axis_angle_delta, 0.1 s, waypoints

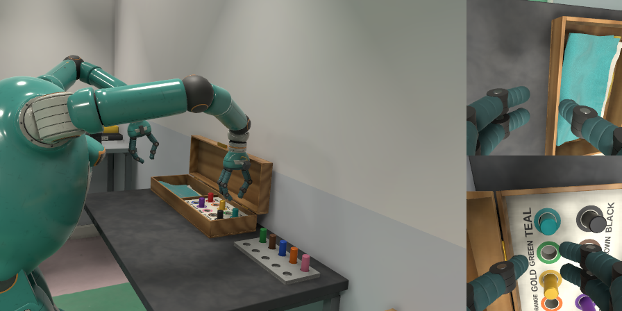R 589 -126 112, 0 2 -100, -100 0 0, 28, tips 0 -23 145, 12 22 147, -12 22 147. L 417 273 162, 25 0 -97, 97 -1 25, 26, tips 0 22 145, 12 -21 146, -12 -21 147. Base. Camera -85 -1286 508, 49 85 -19, 87 -48 6

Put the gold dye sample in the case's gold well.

right position: 0.4 -5.1 0.2; rotation: -0.59 0.80 -0.06 0.2; gripper: 2.9; thumb: 0.0 -0.1 0.0; index: 0.0 0.0 0.0; middle: 0.0 0.0 0.0
left position: 0.0 0.0 0.0; gripper: 2.6; thumb: 0.0 0.0 0.0; index: 0.0 -0.1 0.1; middle: 0.0 0.0 0.0
base: 0.0 0.0 0.0
